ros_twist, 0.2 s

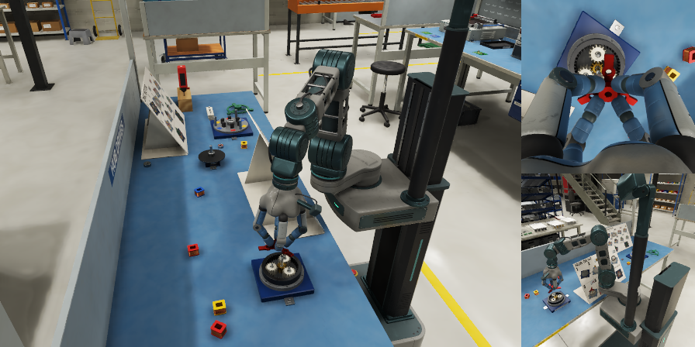R 440 341 996, 10 10 -99, 97 -21 7, 20, tips 0 -19 156, 19 0 155, 0 20 155, -20 0 155. Base. Camera 637 1059 1656, -18 -83 -53, -98 21 0

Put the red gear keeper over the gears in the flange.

twist: {linear: {x: -0.035, y: 0.006, z: -0.064}, angular: {x: -0.30, y: 0.32, z: -0.06}}
gripper: {position: 0.005}
thumb: {thumb_x: 0.000, thumb_y: 0.000, thumb_z: 0.000}
index: {index_x: 0.000, index_y: 0.000, index_z: 0.000}
middle: {middle_x: 0.000, middle_y: 0.000, middle_z: 0.000}
ring: {ring_x: 0.000, ring_y: 0.000, ring_z: 0.000}
cmd_vel: {linear: {x: 0.000, y: 0.000}, angular: {z: 0.00}}
